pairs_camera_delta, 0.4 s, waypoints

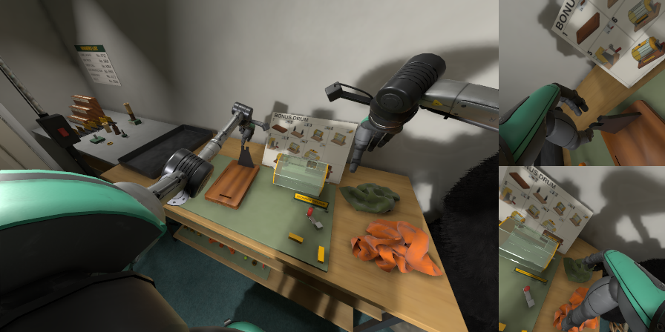R 284 -26 439, 2 79 62, 56 -52 64, 96, tips 15 -12 123, 21 106 124, 4 106 125, -13 107 122, -28 104 102. L -20 -126 825, -26 67 69, -41 58 -71, 30, tips 15 -24 125, 24 -69 125, 6 -69 126, -10 -41 66, -22 -39 60. Base. Head 34 36. Camera 608, -2 -78 -62

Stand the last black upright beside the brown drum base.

R: position x=+0 y=+0 z=+0 | L: position x=+0 y=+0 z=+0 grip=+1 thumb thumb_x=+0 thumb_y=+0 thumb_z=+0 index index_x=+0 index_y=+0 index_z=+0 middle middle_x=+0 middle_y=+0 middle_z=+0 ring ring_x=+0 ring_y=+0 ring_z=+0 little little_x=+0 little_y=+0 little_z=-1 | base forward=+2 left=+1 turn_left=+0.4
